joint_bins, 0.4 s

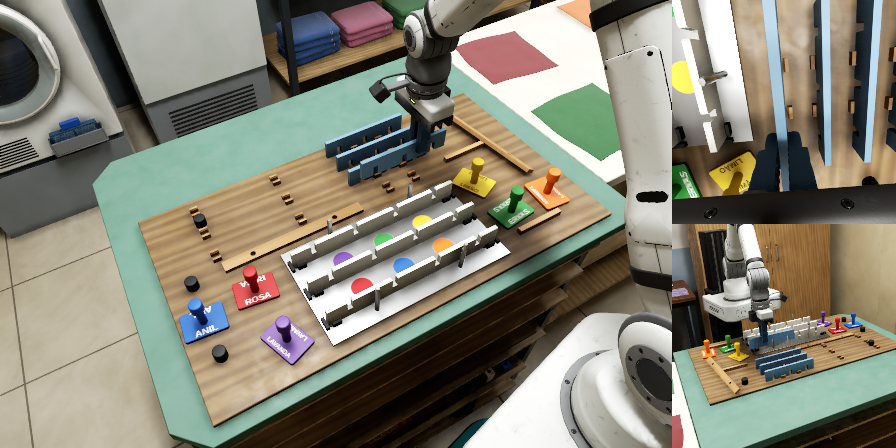R joints 20 37 102 0 41 -97, 575 -183 99, 1 0 -100, 98 -22 1, 7. Torso joints 564. Base. Camera 119 373 719, 51 -39 -77, -65 -76 -5

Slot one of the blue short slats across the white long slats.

128 103 151 126 128 190 1 128 128 128 128
